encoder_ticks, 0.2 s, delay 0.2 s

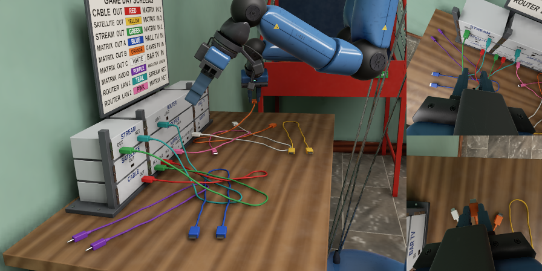R joints -16 4 91 -30 -95 88, 475 -221 106, 12 -49 -87, -97 -25 1, 19. L joints 34 1 120 14 -88 -20, 482 422 253, 57 10 -82, 17 -99 0, 27. Torso joints 804. Base. Camera 168 1279 446, 31 -90 -30, -95 -31 -6
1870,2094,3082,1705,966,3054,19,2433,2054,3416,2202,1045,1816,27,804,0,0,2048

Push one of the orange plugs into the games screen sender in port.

1864,2064,3145,1733,1082,2787,0,2433,2054,3416,2202,1045,1817,27,804,0,0,2048
